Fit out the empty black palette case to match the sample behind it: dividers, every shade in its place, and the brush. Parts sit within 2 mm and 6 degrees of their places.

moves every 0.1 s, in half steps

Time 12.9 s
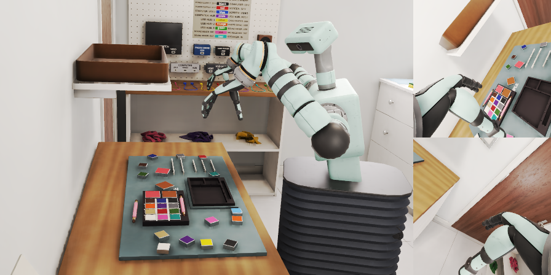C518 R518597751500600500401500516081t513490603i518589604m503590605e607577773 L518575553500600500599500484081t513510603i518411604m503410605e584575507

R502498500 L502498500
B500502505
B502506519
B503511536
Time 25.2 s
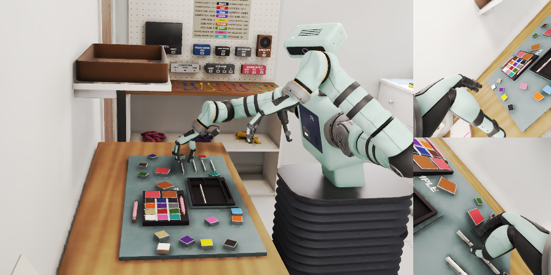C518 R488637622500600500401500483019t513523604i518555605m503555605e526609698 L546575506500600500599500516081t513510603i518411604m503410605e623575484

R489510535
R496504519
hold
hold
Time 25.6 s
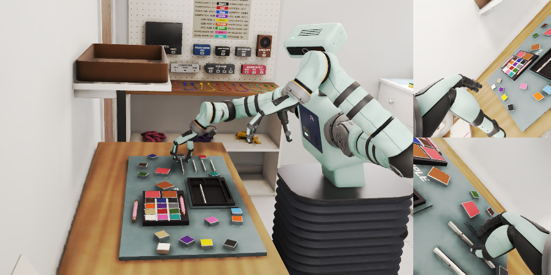C518 R486639627500600500401500484019t513523604i518555605m503555605e528610702 L546575506500600500599500516081t513510603i518411604m503410605e623575484

hold
R500512502t500504500i500497501m500495500
R500526502
R502522502t500504500i500495500m500494500
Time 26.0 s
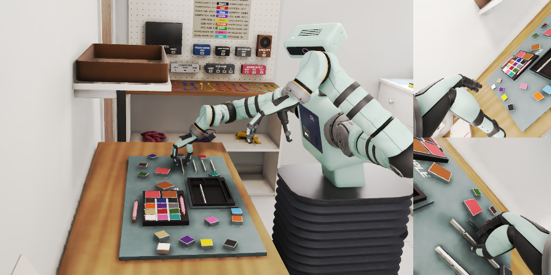C518 R486643627500600500401500484013t513527604i518553606m503551606e528612702 L546575506500600500599500516081t513510603i518411604m503410605e623575484

R502510502t500504500i500493500m500494500
Rt499504500i500494500m500494500
Rt499504500i500494500m500494500
Rt500504500i500494499m500499499
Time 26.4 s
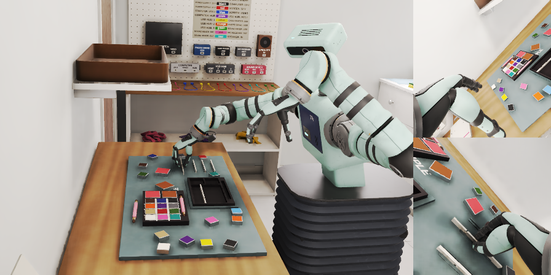C518 R486644627500600500401500484002t512531605i518546606m503546606e529613702 L546575506500600500599500516081t513510603i518411604m503410605e623575484

Rt500505500
Rt500501499i500498499m500497499
Rt500501499
hold
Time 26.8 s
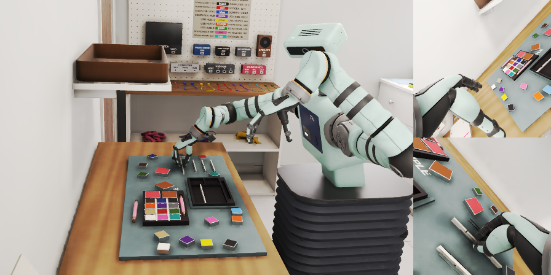C518 R486644627500600500401500484001t512531604i518544605m503545606e529612702 L546575506500600500599500516081t513510603i518411604m503410605e623575484

R502496502
R503482503
R504464499
R509460486502502498500
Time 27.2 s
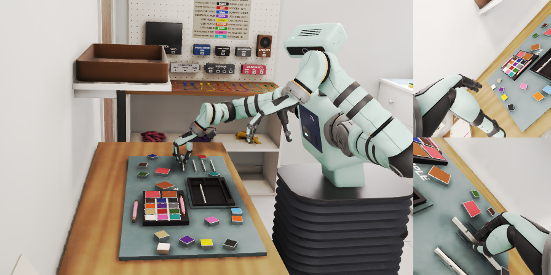C518 R486639626500600500401500484001t512531604i518544605m503544606e528611702 L546575506500600500599500516081t513510603i518411604m503410605e623575484

R518464469501502496500
R530470440500500492500
R541476415502500489500
R549486405503500487500
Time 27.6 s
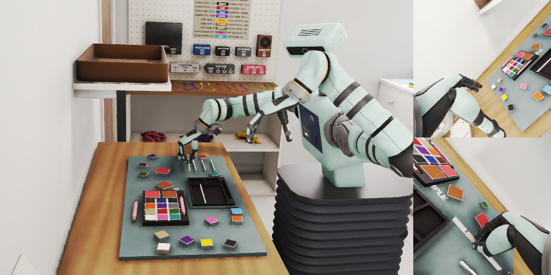C518 R493634611507600502401507485001t512531604i518544605m503544606e522606690 L546575506500600500599500516081t513510603i518411604m503410605e623575484

R550494401501500487500
R550496401501500487500
R551496403501498487500
R551496403499498488500
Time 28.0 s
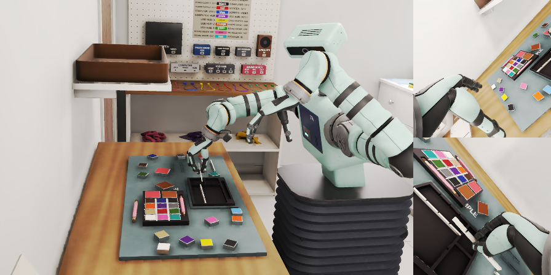C518 R504634589517598504403517485001t512531604i518544605m503544606e520601667 L546575506500600500599500516081t513510603i518411604m503410605e623575484

R549496403499500488500
R543502415500500490500
R536506431500500492500e523504427
R526508451499500494500e521510448
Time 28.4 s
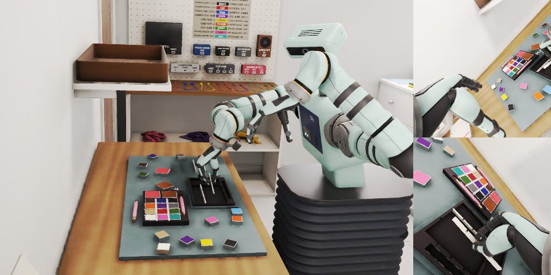C518 R513635571525597505404525485001t512531604i518544605m503544606e524598648 L546576506500600500599500516081t513510603i518411604m503410605e623575484

R518508469497500497500e516510468
R510502488498500498500
hold
hold
hold
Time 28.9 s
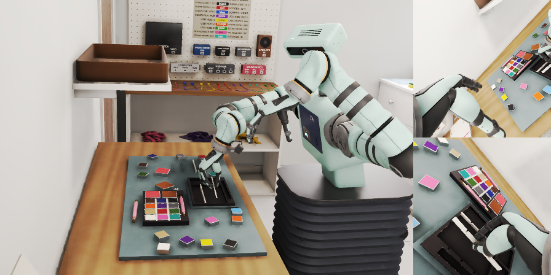C518 R514636568526596504405526485001t512531604i518544605m503544606e526599644 L546575506500600500599500516081t513510603i518411604m503410605e623575484

hold
hold
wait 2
R505506503496494509500
R507516503491490514500
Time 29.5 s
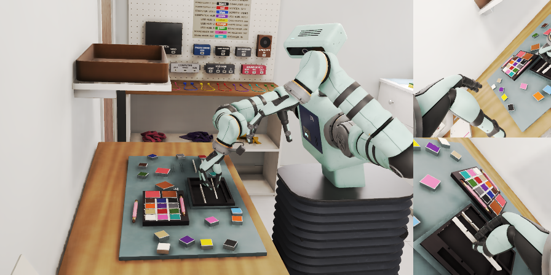C518 R515638568522598503404522482001t512531604i518544605m503544606e525600645 L546575506500600500599500516081t513510603i518411604m503410605e623575484

R505514503494494510500
R503508503497498505500
R500504502498498500500
R498500502500496500500
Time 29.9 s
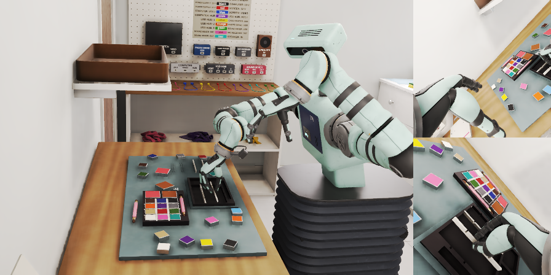C518 R515640568519598501404519479001t512531604i518544605m503544606e525604647 L546575506500600500599500516081t513510603i518411604m503410605e623575484

R499500504502496500500
R501500506502496500500
R503500505502500502500
R503498503503502503500
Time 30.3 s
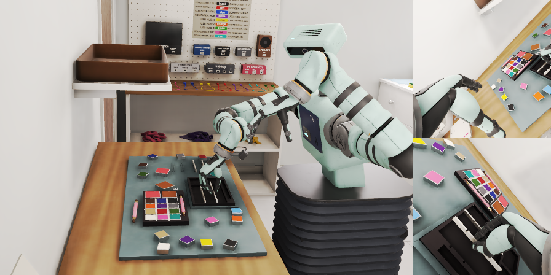C518 R515641568519598503404519478001t513531604i518544605m503544606e525604647 L546575506500600500599500516081t513510603i518411604m503410605e623575484

R500498502503506505500
R500498502500508508500
R504498501498504519500
R509498502496498529500
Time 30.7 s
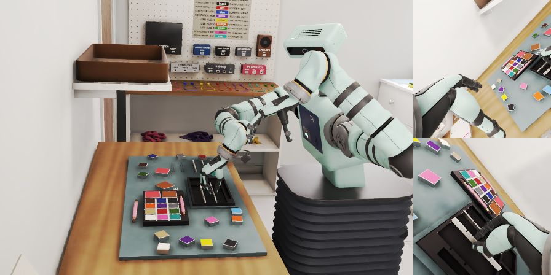C518 R514641568507600503402508481001t513530604i518544605m503544606e526603646 L546575506500600500599500516081t513510603i518411604m503410605e623575484

R507498503496498521500
hold
hold
R502480502
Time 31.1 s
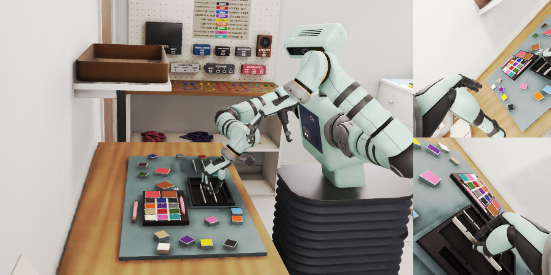C518 R515641568501600502402502480001t513530604i518544605m503544606e526604646 L546575506500600500599500516081t513510603i518411604m503410605e623575484

R502464502
R500472502499498494500
R498486502499498488500
R497494503499500488500
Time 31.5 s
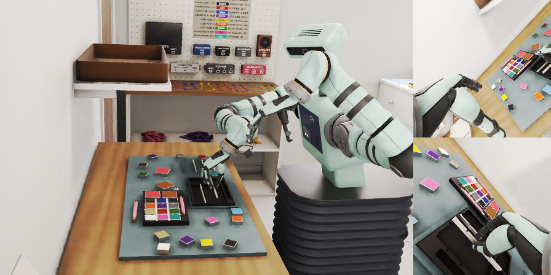C518 R514636568507600501402507480001t513530604i518544605m503544606e525601646 L546575506500600500599500516081t513510603i518411604m503410605e623575484

R497496503500500492500
hold
hold
hold
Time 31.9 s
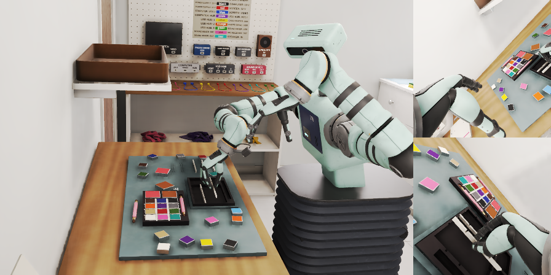C518 R514636568510600501403510480001t513530604i518544605m503544606e525601646 L546575506500600500599500516081t513510603i518411604m503410605e623575484

R504508501499500494500
R507518503497500488500
R505514503
R503506503
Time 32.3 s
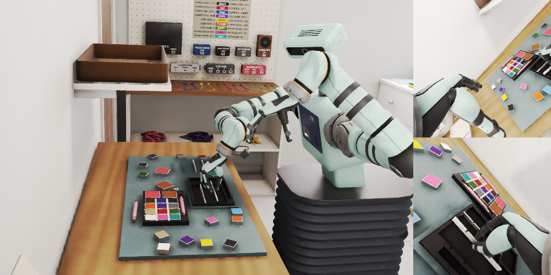C518 R515640568515599500403515479001t513530604i518544605m503544606e525603647 L546575506500600500599500516081t513510603i518411604m503410605e623575484

R502502502500498500500
R500500502500494500500
R499500504
R499500506502498500500
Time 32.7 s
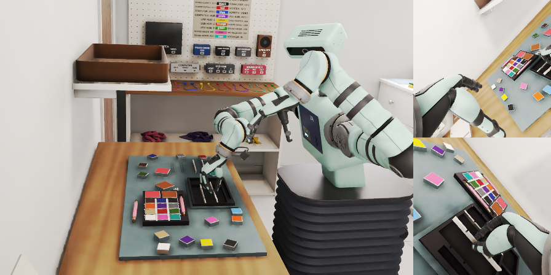C518 R515641568515599501404515477001t513530604i518544605m503544605e525604648 L546575506500600500599500516081t513510603i518411604m503410605e623575484

R501500506
R503498503502502502500
R500498502503506505500
R500498502502506510500
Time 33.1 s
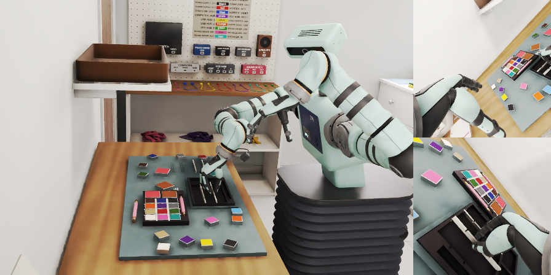C518 R514641568512599503403513480001t513530604i518544605m503543605e525603647 L546575506500600500599500516081t513510603i518411604m503410605e623575484

R505498503498504521500
R509498502494500530500
R507498503496498519500
hold
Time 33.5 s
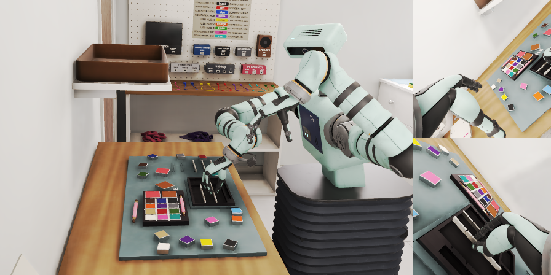C518 R515641568498600501402498480001t513530604i518544605m503543605e526604647 L546575506500600500599500516081t513510603i518411604m503410605e623575484

hold
R505502503497500515500t500501500
R509506502496500528500m500499500
R507504503498500519500t500499500i500501500m500501500
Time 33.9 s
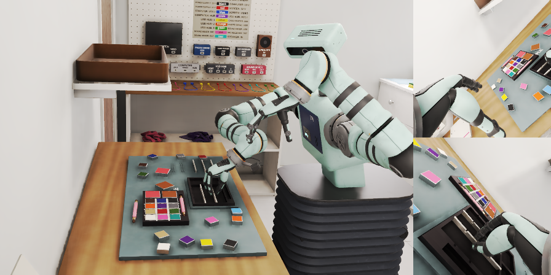C518 R515643568486599499403486480001t513530605i518544605m503543606e526605646 L546575506500600500599500516081t513510603i518411604m503410605e623575484

Rt500499500i500502500m500502500
Rt500498500i500503500m500503500
Rt500497500i500503500m500503500
Rt500493500i500507500m500507500
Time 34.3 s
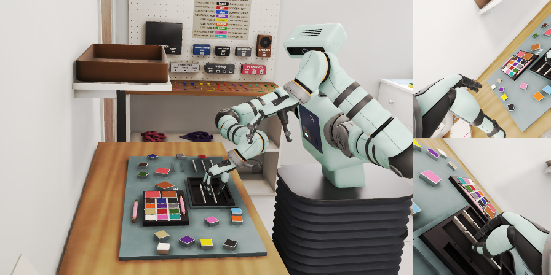C518 R515643568485599499403485480006t513528605i518547605m503547605e526605646 L546575506500600500599500516081t513510603i518411604m503410605e623575484

R500494502500500498500t500491500i500508500m500509500
R498478502501500487500t500491500
R495464505503500477500t500496500
R495462524502500481500t500502500
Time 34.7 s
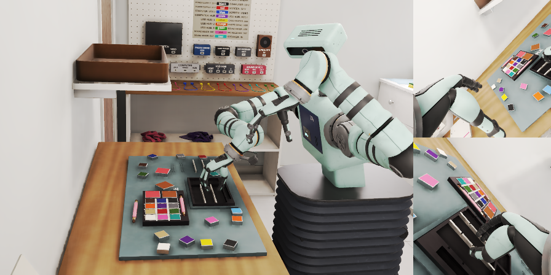C518 R515638569496600501402496480022t513520605i518554605m503555606e525603647 L546575506500600500599500516081t513510603i518411604m503410605e623575484

R494468548
R488482585500502498500t500503500
R482492616500504498500
R481496631e484510622
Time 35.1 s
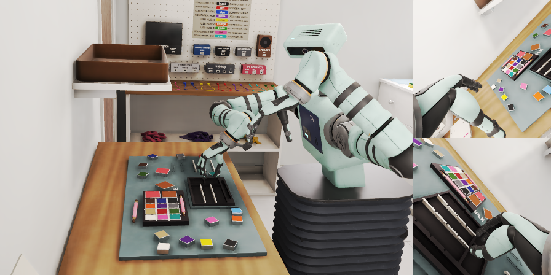C518 R511635589498600500402498481019t513523605i518555605m503555606e520601663 L546575506500600500599500516081t513510603i518411604m503410605e623575484

R482498635502504498500e495510626
R482498633502504498500e507506627
R483500629502504498500e520506629
R486508614502504498500e529510612
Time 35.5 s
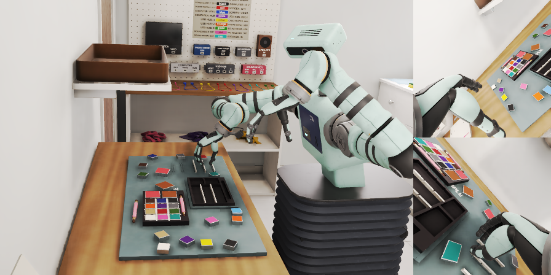C518 R508635617499600499401499483019t513523605i518555605m503555606e522603692 L546575506500600500599500516081t513510603i518411604m503410605e623575484

R488516595
R491516570
R494510546502502500500
R497504523
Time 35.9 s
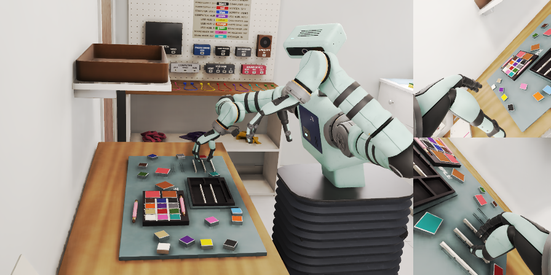C518 R506639630500600500401500484019t513523605i518555605m503555606e528605708 L546575506500600500599500516081t513510603i518411604m503410605e623575484

R500500508
hold
hold
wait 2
R502514500t500505500i500495500m500494500
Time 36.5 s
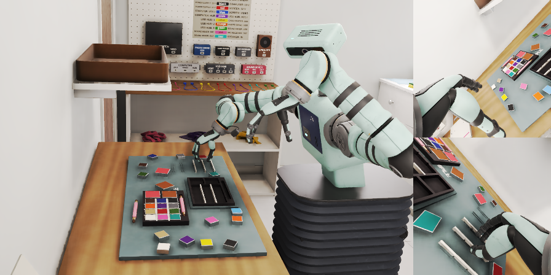C518 R506639631500600500401500485019t513523605i518555605m503555606e529605709 L546575506500600500599500516081t513510603i518411604m503410605e623575484

R502528500
R500520502t500505500i500495500m500494500
R501508504t500505500i500495500m500494500
Rt500505500i500495500m500494500
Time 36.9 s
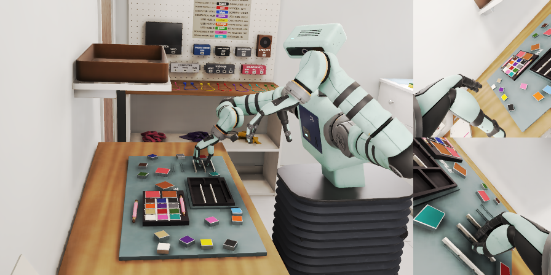C518 R505644630500600500401500485007t513529605i518549605m503548606e530608709 L546575506500600500599500516081t513510603i518411604m503410605e623575484

R502498502t500505500i499495500m500494500
Rt500505500i499495500m500499499
Rt500502499i500498499m501497498
Ri500499499
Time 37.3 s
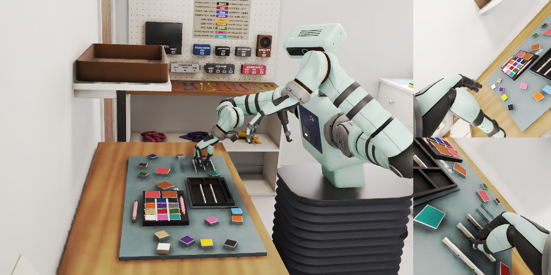C518 R506644630500600500401500485000t513532605i518544606m503545606e530608709 L546575506500600500599500516081t513510603i518411604m503410605e623575484

Ri500499499
Ri500501499
R502496502i500502499
R504480501
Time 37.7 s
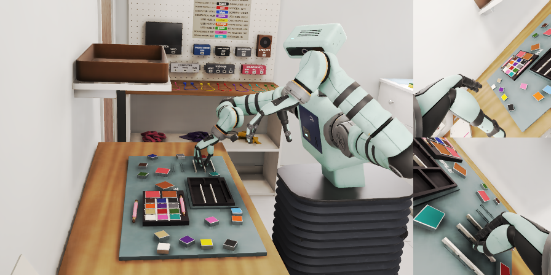C518 R505643630500600500401500485001t513531605i518544606m504545606e530608709 L546575506500600500599500516081t513510603i518411604m503410605e623575484

R504464499500498500500
R503460485502490498500
R504464464503478497500i500498500m500499500
R508470435505460495500
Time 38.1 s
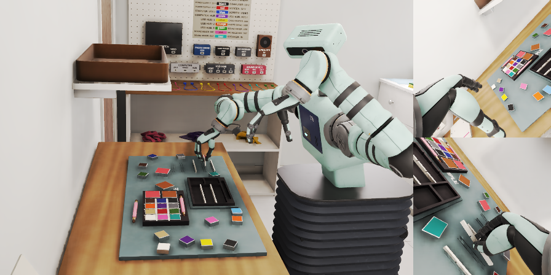C518 R506636624502600503404502472001t513532604i518546605m504544605e527604705 L546575506500600500599500516081t513510603i518411604m503410605e623575484

R511478412507444494500
R511486401509438494500
R513494399509436494500e486522415
R513496401507436492500e493522411
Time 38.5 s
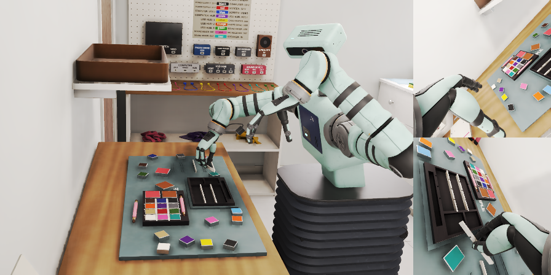C518 R509634603504599512427511432001t513532604i518545606m504544606e522606688 L546575506500600500599500516081t513510603i518411604m503410605e623575484

R513496401507436492500e495514409
R515498400507436494500e500506404
R515498399507436494500e504502397
R513498399507436494500e513496393
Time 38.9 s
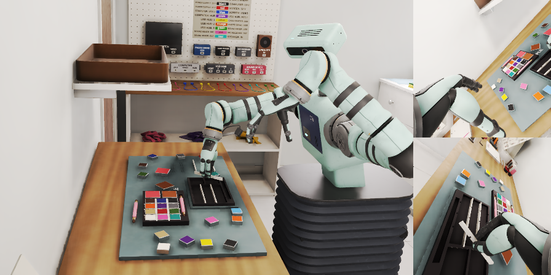C518 R511634580502598520468520407001t513532604i518545606m504544606e521606667 L546575506500600500599500516081t513510603i518411604m503410605e623575484

R514500403507438494500e521490389
R514504413507444494500
R511512428505452495500
R509512449502466498500
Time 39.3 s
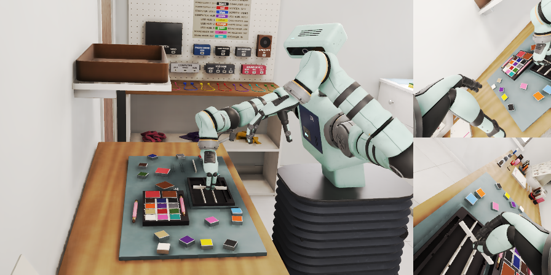C518 R513636562498597526508526404001t513532604i518545606m504544606e526603644 L546575506500600500599500516081t513510603i518411604m503410605e623575484

R507508468500478500500
R505504487500488500500
hold
hold
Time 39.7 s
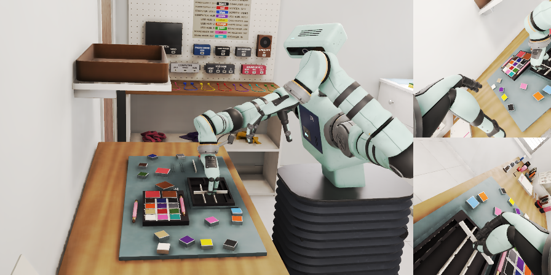C518 R513637559496596526515526405001t513532604i518545606m504544606e529602638 L546575506500600500599500516081t513510603i518411604m503410605e623575484

R500496502
hold
hold
R503506505490488502500
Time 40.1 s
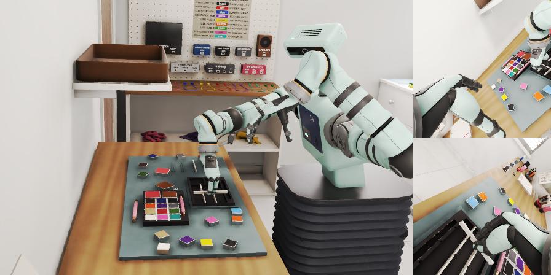C518 R513637559496597525516525405001t513532604i518545606m504544606e529602638 L546575506500600500599500516081t513510603i518411604m503410605e623575484

R502514510484478503500
R500512510490486502500
R501506504496494499500
R502502500500496498500
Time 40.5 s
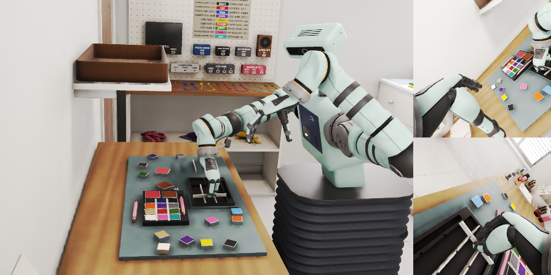C518 R513640560493598518526519405001t513532604i518545606m504544606e529607642 L546575506500600500599500516081t513510603i518411604m503410605e623575484

R504500499500494500500
R502498500498494502500
R498498502498496502500
R498500502499500504500
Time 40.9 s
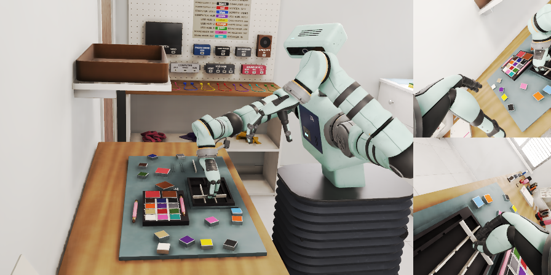C518 R513641559491598517529519406001t513531604i518545606m504544606e529607641 L546575506500600500599500516081t513510603i518411604m503410605e623575484

R500500502499504504500
R502498502497508503500
R502498502490508502500
R501498506479504498500
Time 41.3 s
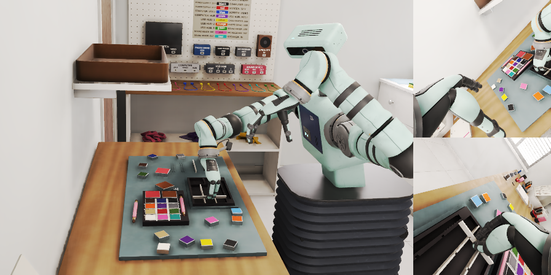C518 R513641559490599512524514404001t513531604i518545606m504544606e529609643 L546575506500600500599500516081t513510603i518411604m503410605e623575484

R500500510471500496500
R503504512471498496500
R502504510476498495500
R501502506487500497500
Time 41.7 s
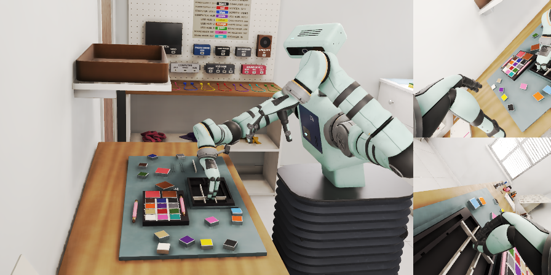C518 R513642560493599493525495403001t513531604i518545606m504544606e530618651 L546575506500600500599500516081t513510603i518411604m503410605e623575484

hold
hold
hold
R502498502t500501500i500499500
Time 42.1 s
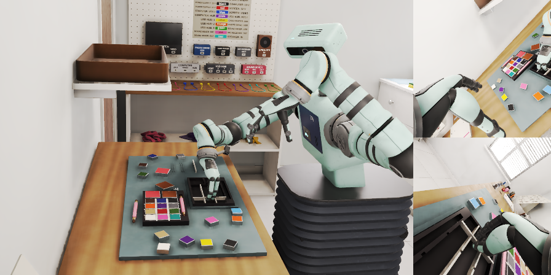C518 R513642560493599492524494403001t513531604i518545606m504544606e530619652 L546575506500600500599500516081t513510603i518411604m503410605e623575484

R502500502i500499500m500499500
Rt500499500i500501500m500501500
Rt500499500m500502500
Rt500498500i500503500m500503500
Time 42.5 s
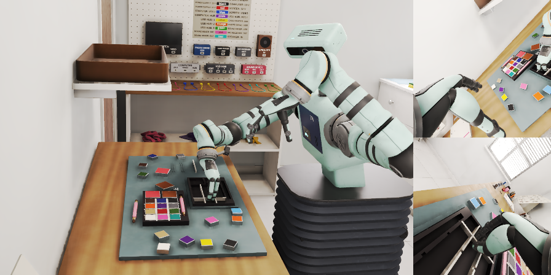C518 R513643560493599492524494403003t513530605i518546606m504545606e530619652 L546575506500600500599500516081t513510603i518411604m503410605e623575484

Rt500497500i500503500m500503500
Rt500494500i500507500m500508500
R500494502t500494500i500508500m500509500
R502482502t500496500
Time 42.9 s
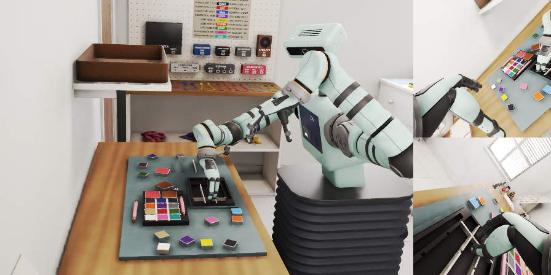C518 R513642560493599492524494403017t513524605i518553606m504554606e530619652 L546575506500600500599500516081t513510603i518411604m503410605e623575484

R501468506m500503500
R498462521500512500500e484484520
R494466540500526498500e481490543
R486480567499544496500
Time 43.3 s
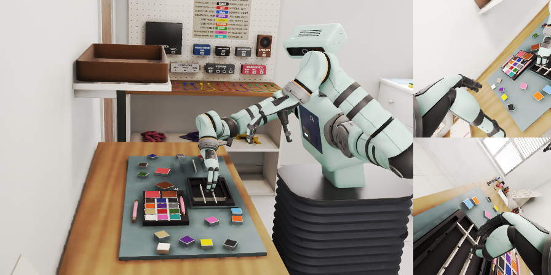C518 R512635566493599493510494401019t513524605i518555606m504555606e527616657 L546575506500600500599500516081t513510603i518411604m503410605e623575484

R480492588499560494500
R480496598501566494500
R479498599501566494500
R478498597501566496500e506508572
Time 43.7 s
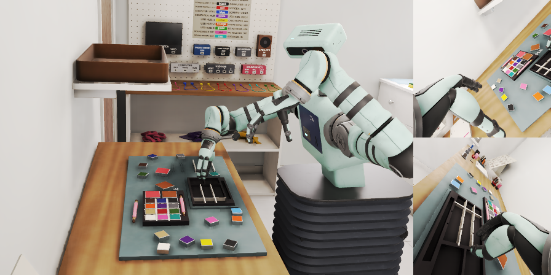C518 R507635587494600495461493408019t513524605i518555606m504555606e525619677 L546575506500600500599500516081t513510603i518411604m503410605e623575484

R478498597503568495500
R479498599503568493500
R479498599501568494500
R477498599501568496500
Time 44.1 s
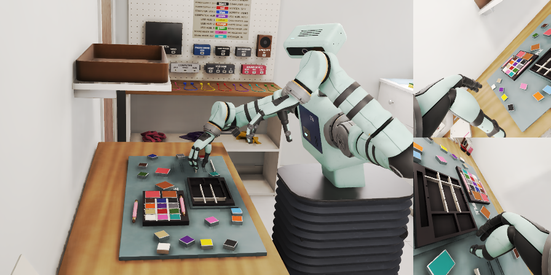C518 R502635608496600498420496440019t513524605i518555606m504555606e527618692 L546575506500600500599500516081t513510603i518411604m503410605e623575484

R476498597503566495500
R480508586503558495500
R485516573503550495500
R489516554502538498500e511504520
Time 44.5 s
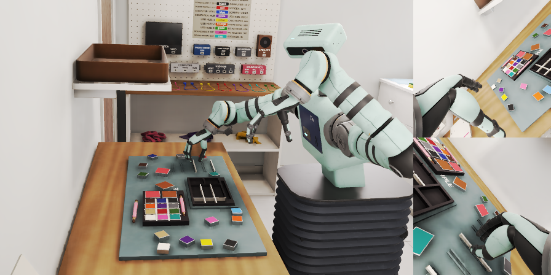C518 R498638626499600500403499477019t513524605i518555606m504555606e529615702 L546575506500600500599500516081t513510603i518411604m503410605e623575484

R492510537502524498500
R496504519502512498500
hold
hold
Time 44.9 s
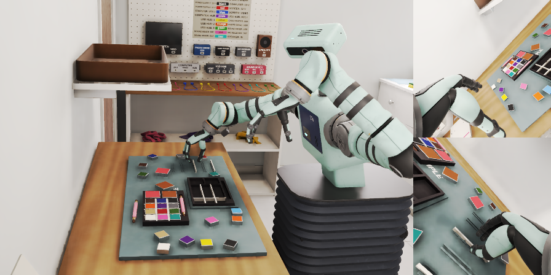C518 R497639629500600500401500485019t513524605i518555606m504555606e531616704 L546575506500600500599500516081t513510603i518411604m503410605e623575484

hold
hold
R502514502t500504500i500496500m500496500
R502528502t500506500i500494500m500494500
R503522503t500506500i500493500m500494500
